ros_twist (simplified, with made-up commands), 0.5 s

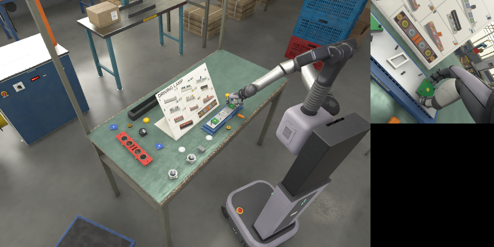R 509 37 844, 1 -1 -100, 93 37 0, 34, tips 12 13 104, 20 60 105, 5 60 105, -8 36 47. Base. Camera -393 819 1915, 61 -30 -74, -43 -90 1

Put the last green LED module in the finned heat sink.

twist: {linear: {x: 0.000, y: 0.000, z: 0.000}, angular: {x: 0.00, y: 0.00, z: 0.00}}
gripper: {position: 0.041}
thumb: {thumb_x: -0.004, thumb_y: -0.060, thumb_z: 0.012}
index: {index_x: 0.002, index_y: 0.032, index_z: 0.006}
middle: {middle_x: 0.002, middle_y: 0.029, middle_z: 0.008}
ring: {ring_x: 0.000, ring_y: 0.000, ring_z: 0.000}
cmd_vel: {linear: {x: 0.000, y: 0.000}, angular: {z: 0.000}}
